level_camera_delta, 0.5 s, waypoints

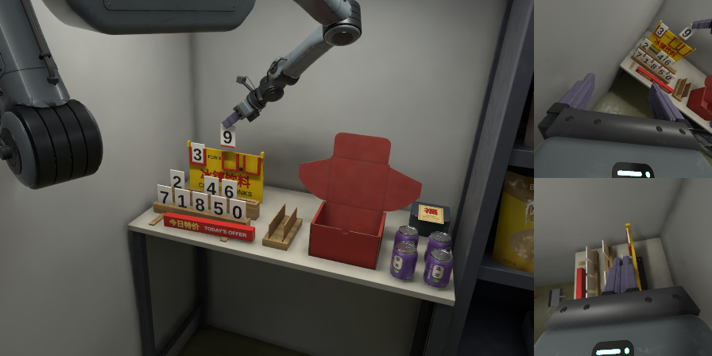R -123 412 1444, -71 66 26, 34 0 94, 4. L -456 293 926, 0 64 77, 99 -13 10, 94. Base. Camera 711, 1 39 92, 100 -4 0

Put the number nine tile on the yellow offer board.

R508519518500500500496 L500500500500500500500
